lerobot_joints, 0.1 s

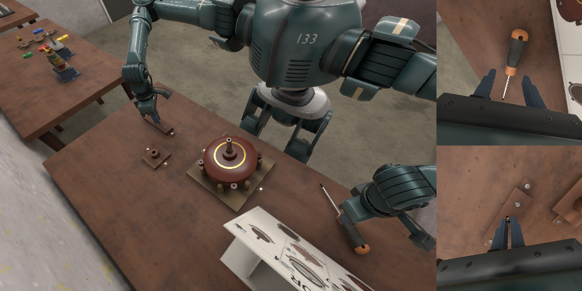R joints 108 75 -121 117 -93 75 -94, 378 -348 50, 0 0 -100, 70 72 0, 8. L joints 119 86 -127 129 -92 89 97, 300 362 76, -10 6 -99, 81 -58 -12, 50. Torso joints 380. Base. Camera 604 220 623, -39 -41 -82, -64 77 -8
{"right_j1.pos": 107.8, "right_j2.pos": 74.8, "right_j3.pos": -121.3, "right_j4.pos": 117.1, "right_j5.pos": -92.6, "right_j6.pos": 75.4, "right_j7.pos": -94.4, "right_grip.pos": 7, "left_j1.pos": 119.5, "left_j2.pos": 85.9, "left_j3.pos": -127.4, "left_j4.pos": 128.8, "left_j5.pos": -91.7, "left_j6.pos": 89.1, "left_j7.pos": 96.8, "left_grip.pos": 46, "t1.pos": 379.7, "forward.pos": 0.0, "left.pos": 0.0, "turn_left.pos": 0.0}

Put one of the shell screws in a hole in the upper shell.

{"right_j1.pos": 109.1, "right_j2.pos": 68.7, "right_j3.pos": -119.4, "right_j4.pos": 117.9, "right_j5.pos": -89.6, "right_j6.pos": 76.8, "right_j7.pos": -95.6, "right_grip.pos": 0, "left_j1.pos": 119.5, "left_j2.pos": 85.9, "left_j3.pos": -127.4, "left_j4.pos": 128.8, "left_j5.pos": -91.7, "left_j6.pos": 89.1, "left_j7.pos": 96.8, "left_grip.pos": 46, "t1.pos": 379.6, "forward.pos": -0.1, "left.pos": 0.0, "turn_left.pos": 0.0}
